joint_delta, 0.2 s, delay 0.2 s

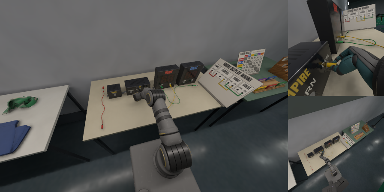R joints 2 70 15 73 73 -56 20, 677 -53 50, 80 -9 -59, -11 -99 0, 0, tips 11 31 103, 13 49 105, 6 38 53. Torso joints 589. Base. Head -14 49. Camera 16 140 758, 64 -16 -76, -24 -97 0

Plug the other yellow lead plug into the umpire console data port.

R500499500504500500502503t500497500i500501500m500500500 B500500500 E501500
